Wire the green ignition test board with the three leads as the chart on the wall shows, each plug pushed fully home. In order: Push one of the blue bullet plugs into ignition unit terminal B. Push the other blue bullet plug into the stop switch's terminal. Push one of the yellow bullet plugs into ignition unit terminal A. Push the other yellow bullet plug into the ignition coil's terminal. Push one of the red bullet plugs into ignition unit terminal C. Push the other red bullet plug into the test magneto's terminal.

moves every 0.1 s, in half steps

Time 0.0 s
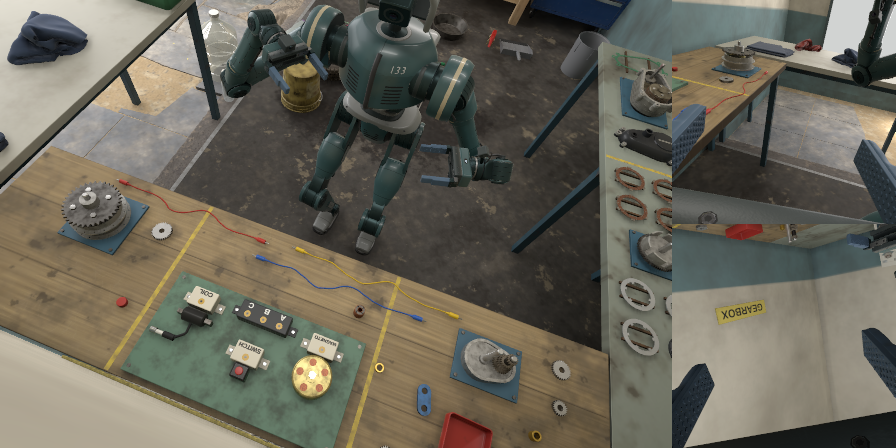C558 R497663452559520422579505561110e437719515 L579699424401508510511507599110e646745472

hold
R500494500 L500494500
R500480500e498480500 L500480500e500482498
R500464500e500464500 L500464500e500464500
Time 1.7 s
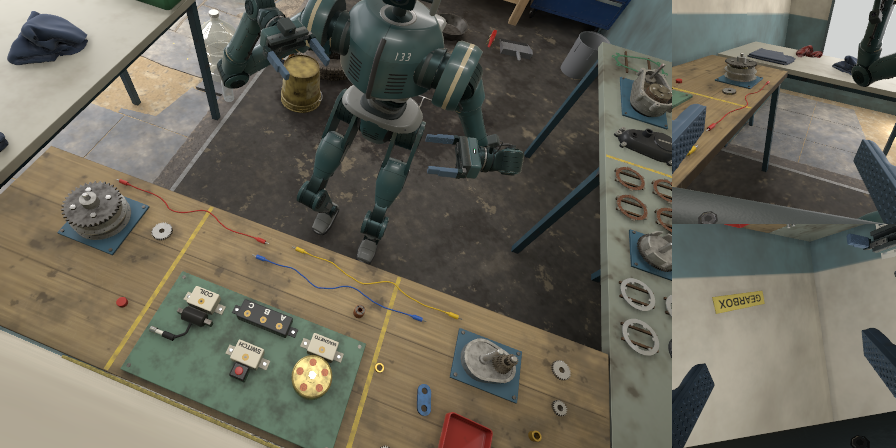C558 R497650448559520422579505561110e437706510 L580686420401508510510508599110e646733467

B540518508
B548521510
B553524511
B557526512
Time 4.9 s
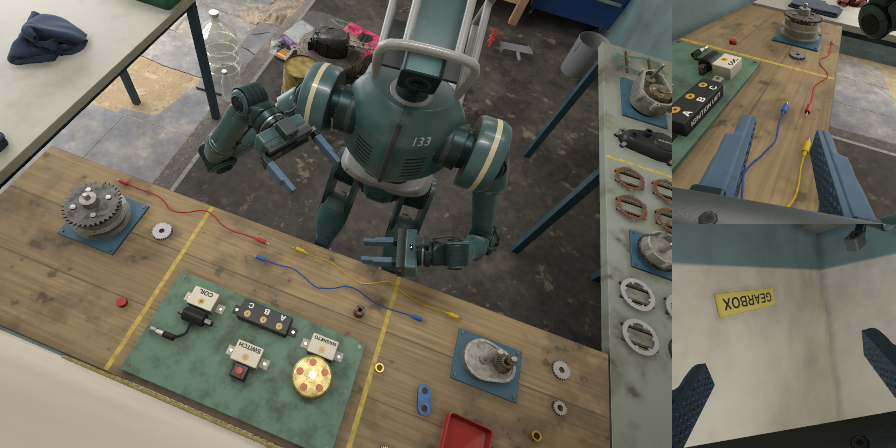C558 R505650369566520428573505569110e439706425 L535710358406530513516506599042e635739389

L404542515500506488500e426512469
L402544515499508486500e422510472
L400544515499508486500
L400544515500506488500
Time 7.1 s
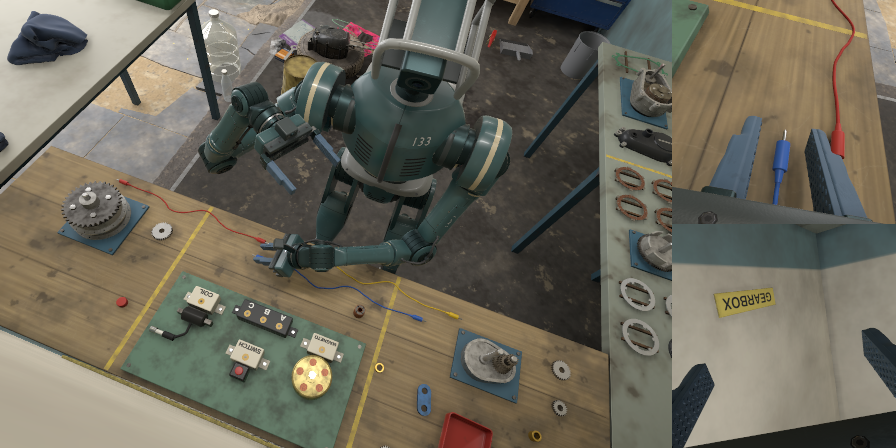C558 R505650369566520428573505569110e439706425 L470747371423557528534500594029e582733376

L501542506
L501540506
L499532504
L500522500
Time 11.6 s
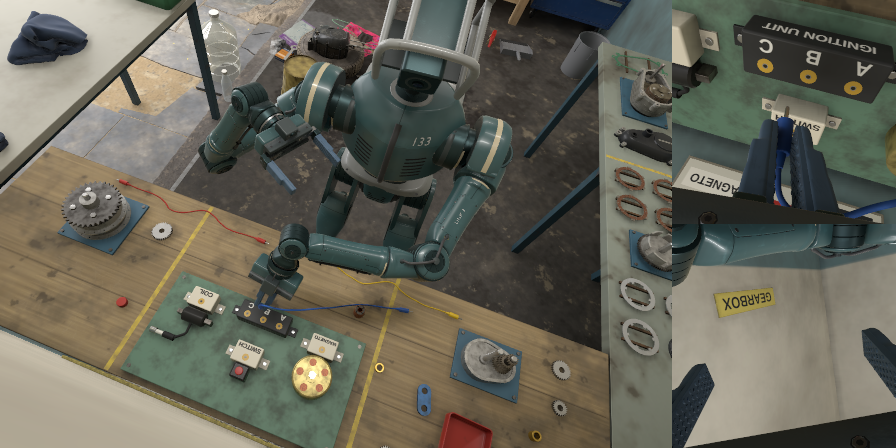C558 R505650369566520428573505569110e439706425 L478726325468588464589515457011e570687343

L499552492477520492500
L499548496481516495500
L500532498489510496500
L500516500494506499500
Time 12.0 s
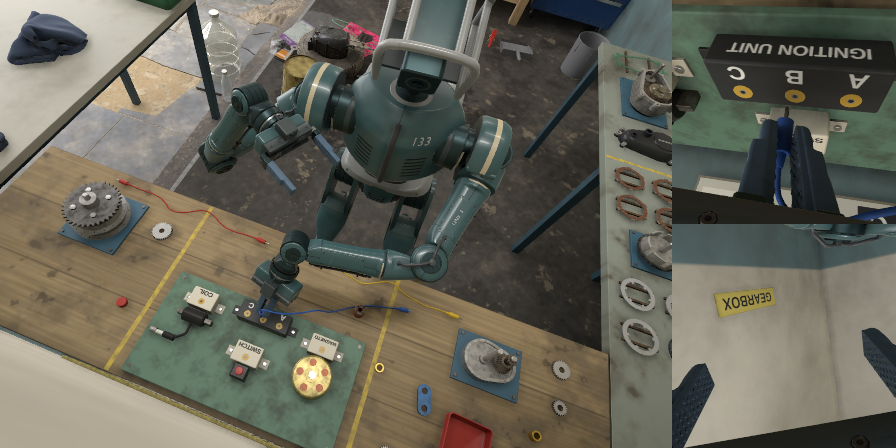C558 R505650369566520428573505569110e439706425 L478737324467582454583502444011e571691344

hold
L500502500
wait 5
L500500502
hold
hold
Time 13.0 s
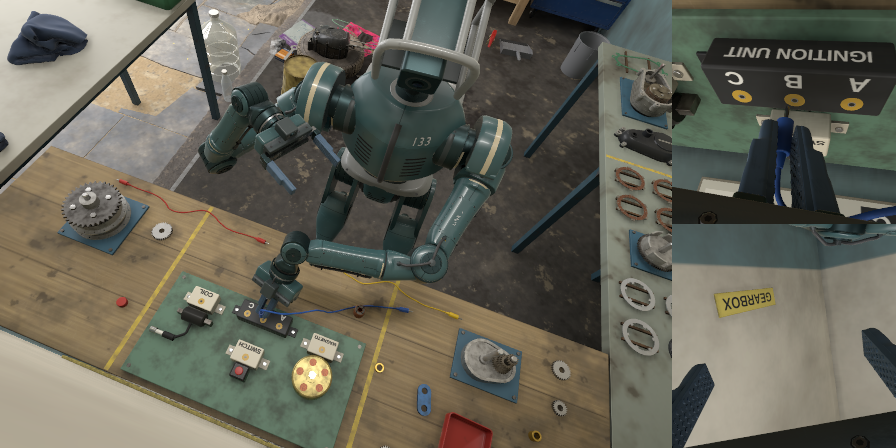C558 R505650369566520428573505569110e439706425 L478738324466582453582501442011e571692344

hold
L502502498
L504504499
L505510497
L505514497
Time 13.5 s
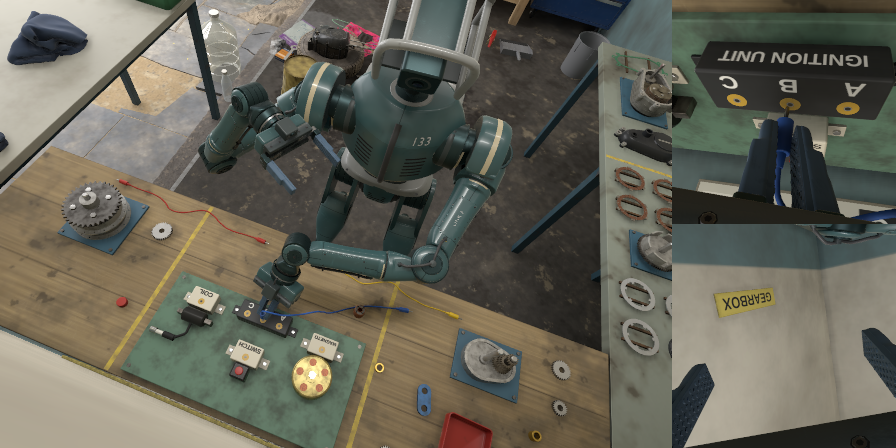C558 R505650369566520428573505569110e439706425 L479739323466582453582501442011e572692343

L503516496
L500518498
L502524500
L504526501
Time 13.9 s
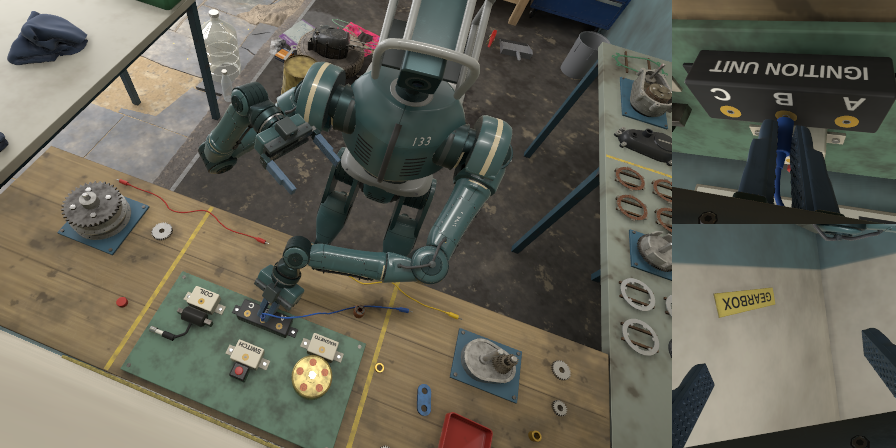C558 R505650369566520428573505569110e439706425 L479742323465581453582501442011e572694344

L504530499
L504536499
L506532499
L506534499505498495500
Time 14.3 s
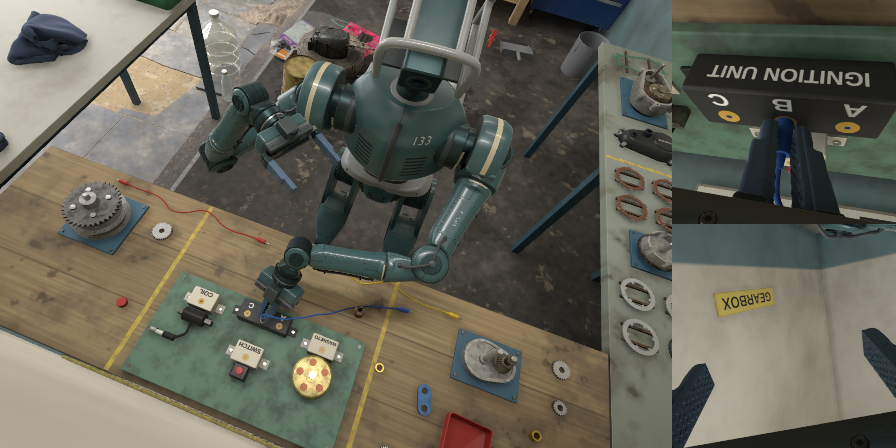C558 R505650369566520428573505569110e439706425 L479743323464580451581501442011e573695344

hold
L506534499
hold
L506534499
hold
L506530499
L504524499507500495515
L504514501
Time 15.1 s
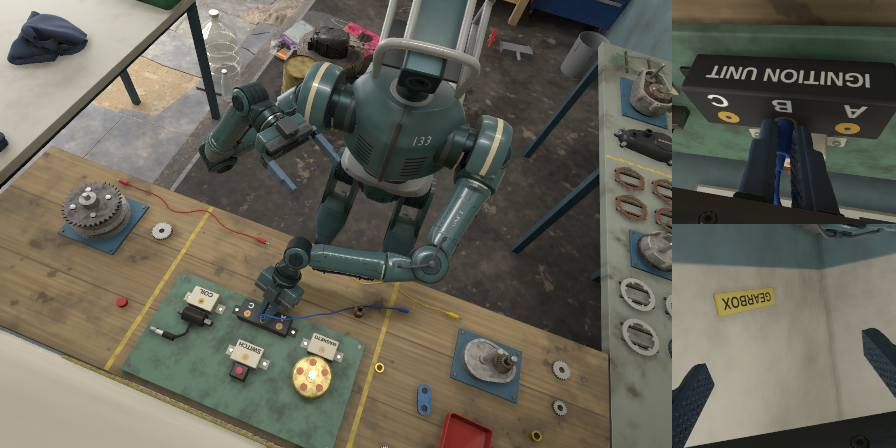C558 R505650369566520428573505569110e439706425 L479744323465580452581501442013e573695344

L502502500
L503490496
L500484502
L505474509e503496496
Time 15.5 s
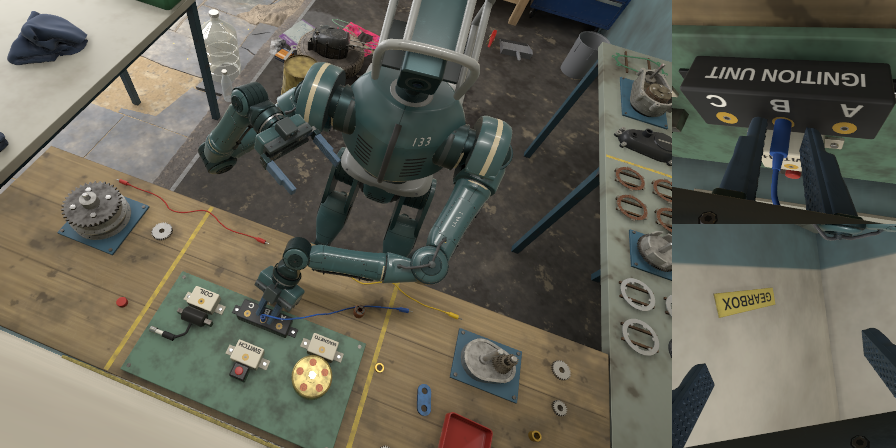C558 R505650369566520428573505569110e439706425 L479743323466582453582501442026e572694344

L509460516
L515446521
L520434522
L531438520502496500500
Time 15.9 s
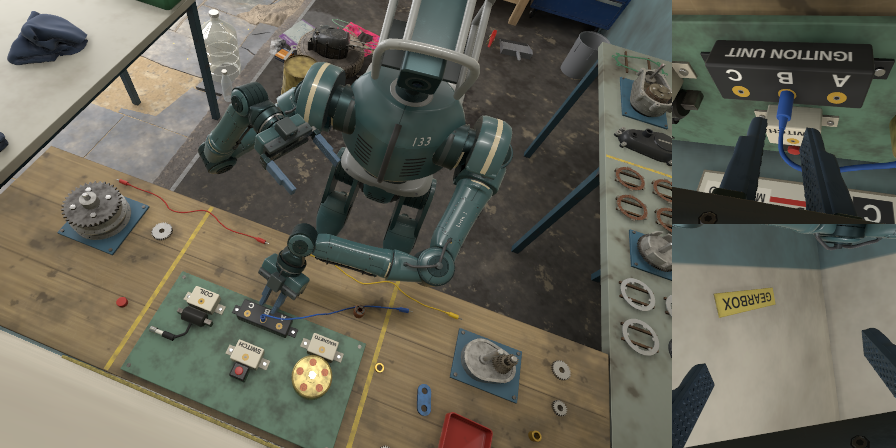C558 R505650369566520428573505569110e439706425 L482731327466582453581501442026e575690341

R500502500500500500460 L544446516508492501500
R505504497500498500460 L566462508515486507500e555504477
R510510492502498500460 L588476497521480510500e578516475
R520524477504494501460 L601488491525476510500e591524480
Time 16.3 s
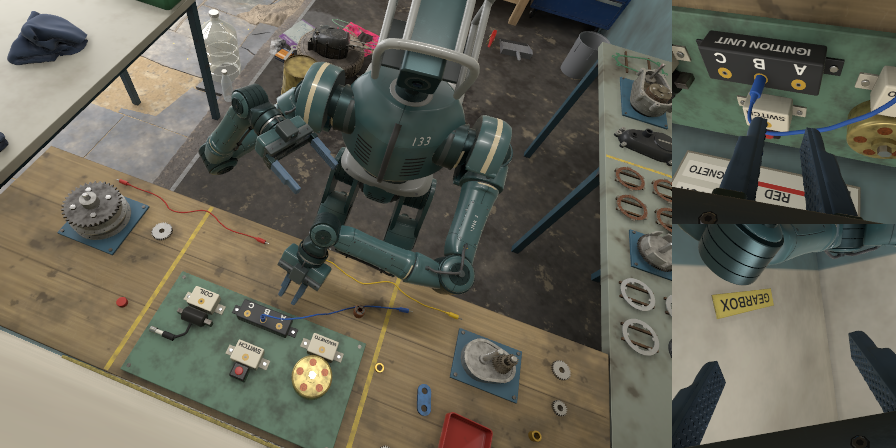C558 R506651368567521429572505569088e439707425 L496722329467585458587510451026e586689336

R531538465506490501460 L603490492524476512500
R540552456508488501463 L603490492524476512500
R549562452508486503500 L605490492526474513500
R553566451509486506500 L603490492527474511500
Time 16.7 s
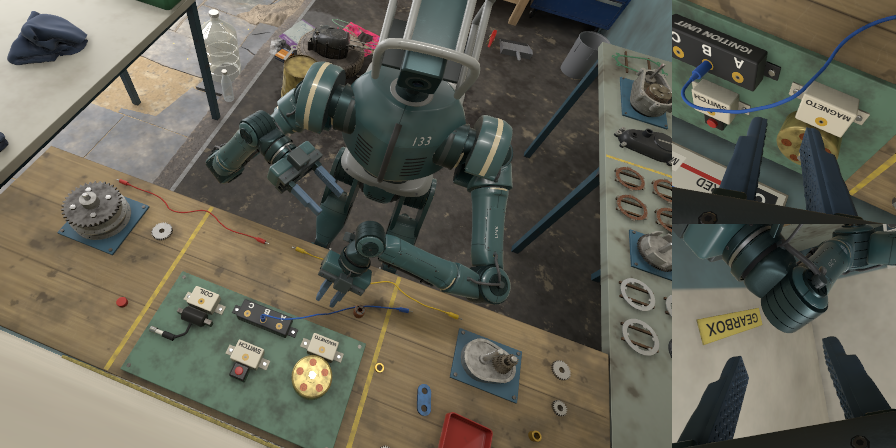C558 R514662359573525437565502576052e444712420 L519719327465588468592526472026e609694333

R555568453509486506500 L603490492527476511500e601518514
R557570455507486505500 L603488492526476513500
R556570459507486505500 L603488492526476513500
R559574464509486508500 L605488490526474513500
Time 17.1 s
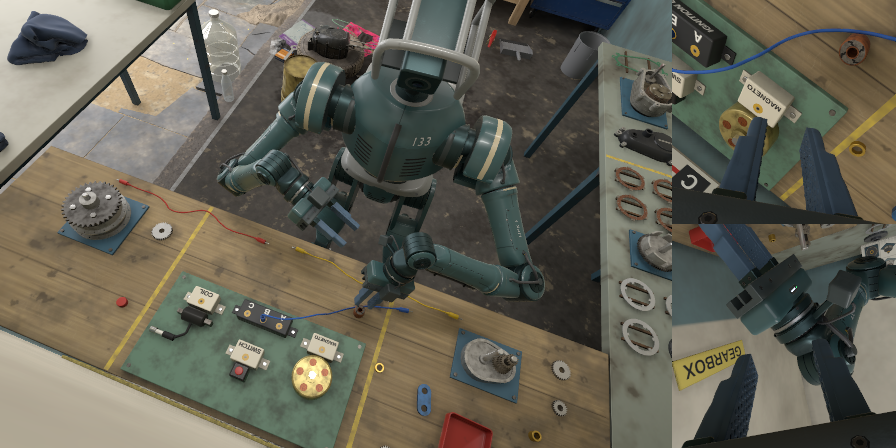C558 R527678348578532447556500583042e452718415 L542716326461590478592539495026e632696337

R561574466508486510500 L603488492526474513500
R560574470506488509500 L599488491525476510500
R559574474505488509500e542520479 L599488491525476510500
R559574476505488509500e542520481 L599488491526476513500
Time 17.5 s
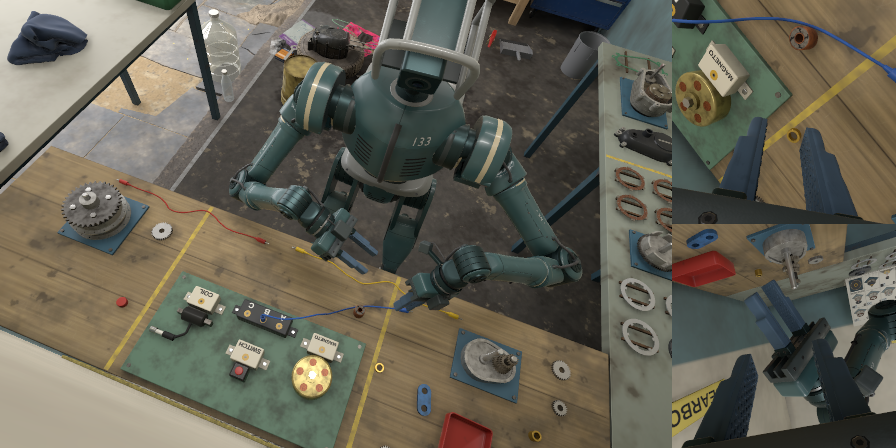C558 R541695341581541457547499588042e461722409 L564713324456589488587545521026e656692348

R561576478506486511500e540514479 L601486491526476513500
R560578482506486513500 L601486491524476512500
R561580486504486513500 L599486491524476512500
R561580488502486513500 L593486490525478510500
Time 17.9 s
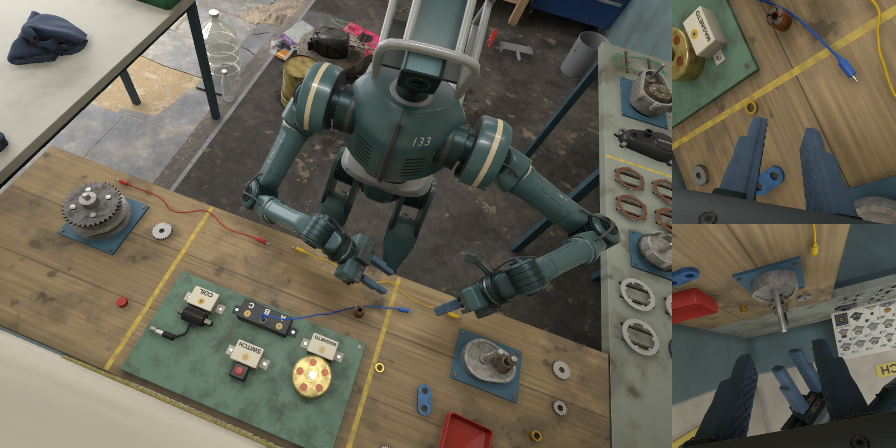C558 R554713337581549468537499593042e469724405 L587710322449586495576547545026e675679366

R559580490504486513500 L585488491523478510500
R558580494503486515500 L560492494515484507500
R556580496501486514500 L533496498508492503500
R551580497502486513500 L514498499
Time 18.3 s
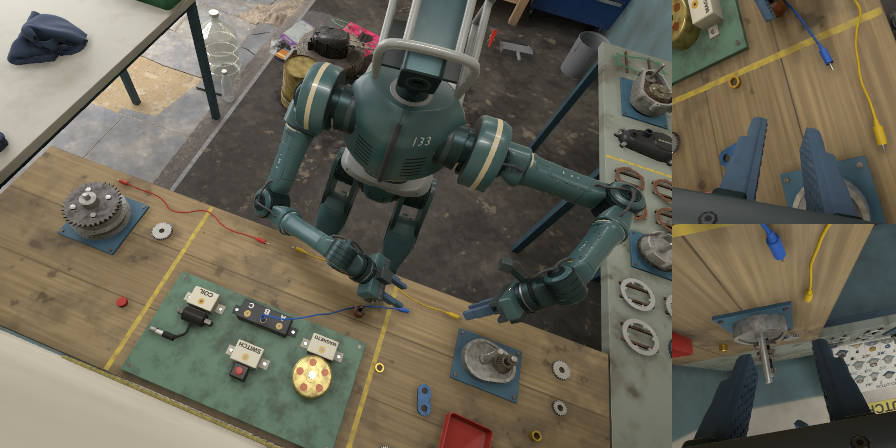C558 R568731336578559478526500596042e478726400 L600708320444583499567545559026e682665376

R545572498502488511500 L504500499
R535560496503490509500
R525546496501494506500
R514528499502496502500
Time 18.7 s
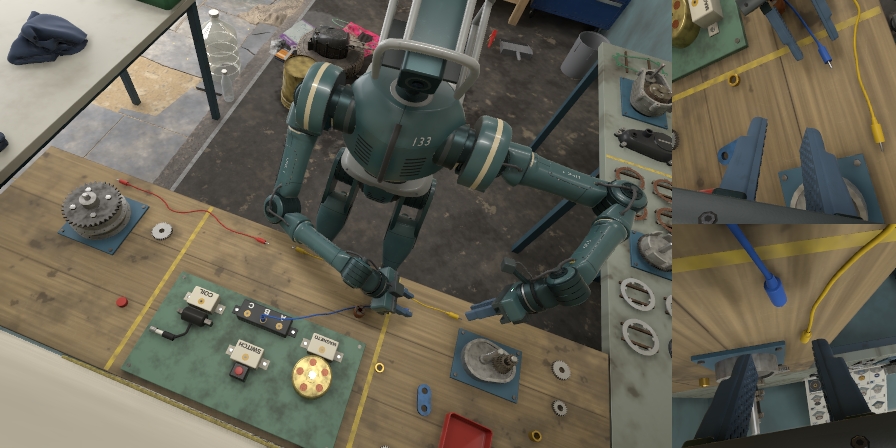C558 R576744335576564485519500598042e485726398 L601708320445583499567545559026e682664376

R508514499
R502504498
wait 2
R500500500
R500502500500500502484
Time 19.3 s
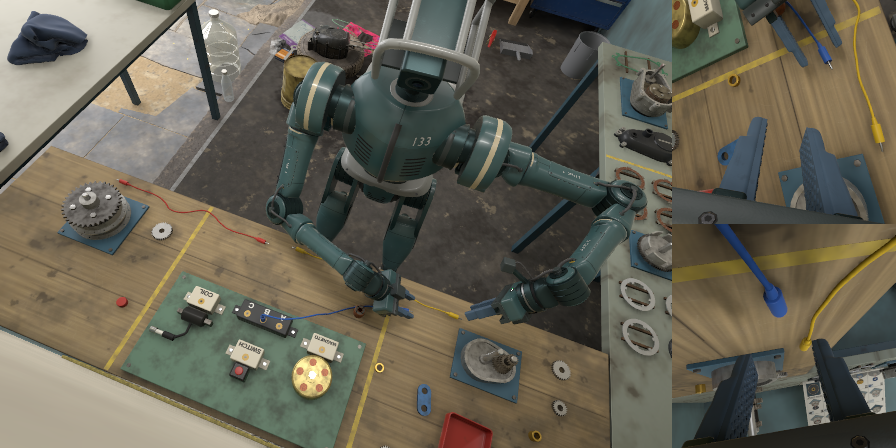C558 R577746335576564487518500598042e486726397 L601708320445583499567545559026e682665376

R498506502
R493510503501500504500e503504505
R489524504502500511500
R487532506502498513500
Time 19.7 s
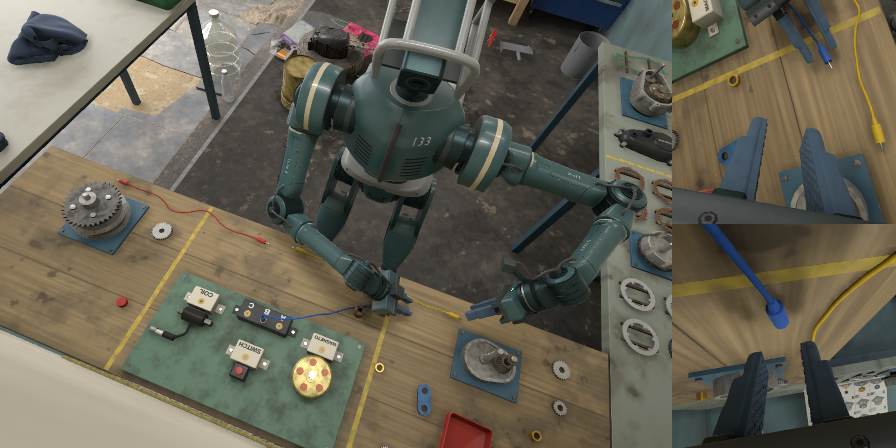C558 R576749336573568487517500598026e486726398 L601708320445583499567545559026e682664376

R489532504500498510500
R493528503
R498518502
R500510500
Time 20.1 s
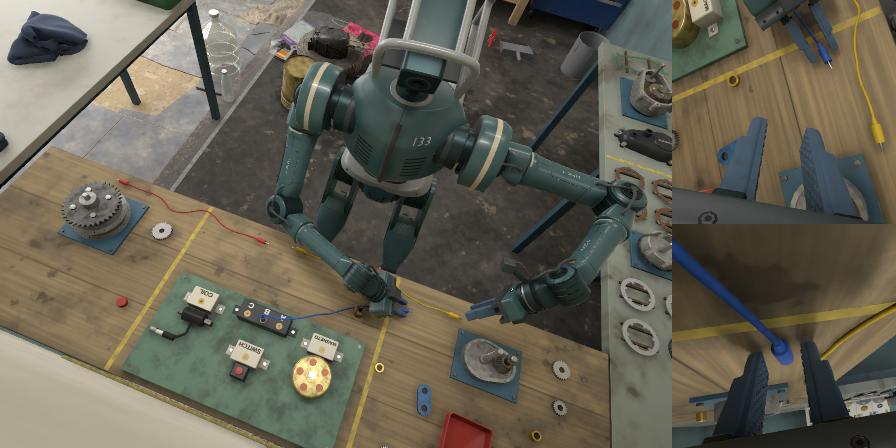C558 R574755336570571488517500599026e486727398 L601708320445583499567545559026e682664376

hold
hold
R500498500500500500474
hold
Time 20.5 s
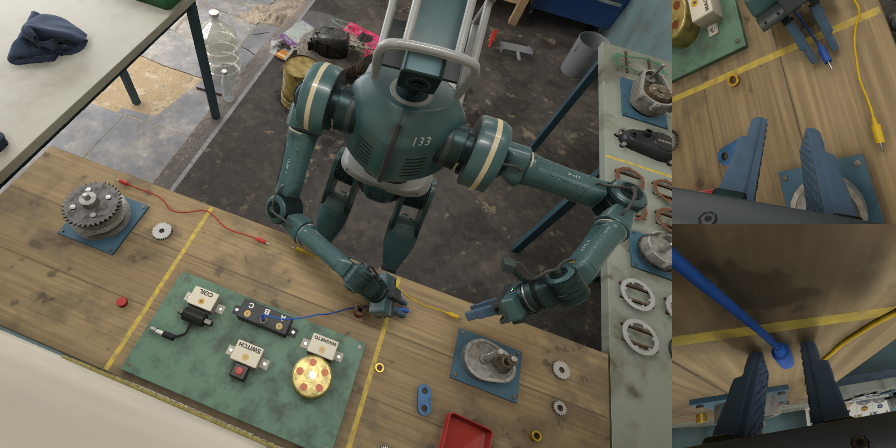C558 R574755336570571488517500599026e486727398 L601708320445583499567545559026e682664376

hold
hold
hold
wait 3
R498496500500500502500 L500500500502498502500
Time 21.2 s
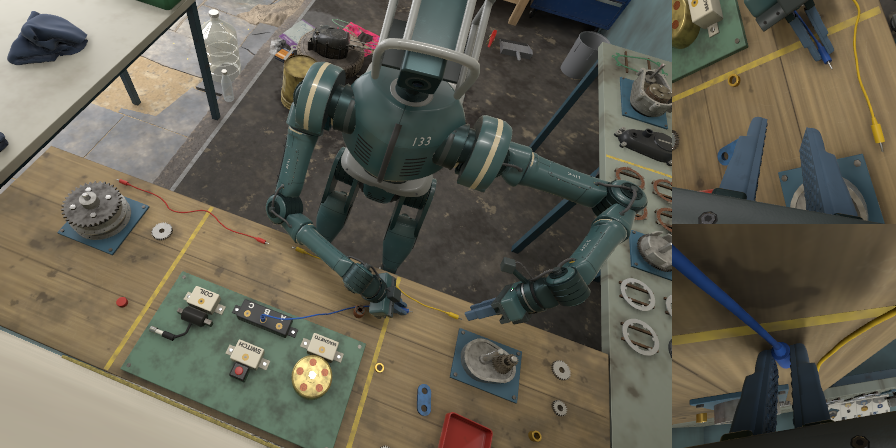C558 R574755336570571488517500599011e486727398 L601708320445583499567545559026e682664376

R494488499499498504500 L500500500504496503500
R486474498496494509500 L500500500509492504500
R477462494493492515500 L500498502515488507500
R465454490490488521500 L498498502519482509500
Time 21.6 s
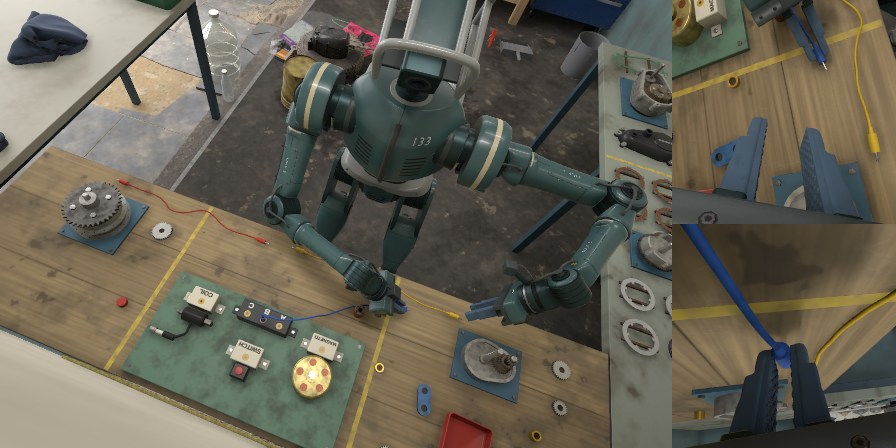C558 R571750335565575488513504599012e484723395 L601708320441581501562543566026e682664377

R454450486489486527500 L498496500521478510500
R444450482489484528500 L498496500522478512500
R437454479489482530500 L498496500522478512500
R437456479489482530500 L498496500522478512500
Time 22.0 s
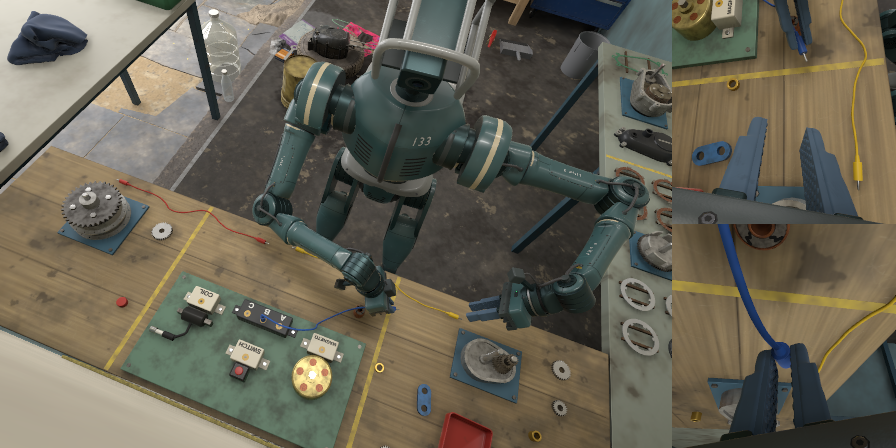C558 R559739332549586488499514599012e478712387 L600707321434575504546536582026e682662378

R435454478487482530500 L498496500522476512500
R435454478487482530500e480452478 L498498502524476512500
R433456478487484530500 L498496500524478512500
R431460476487484530500 L498496500522478512500
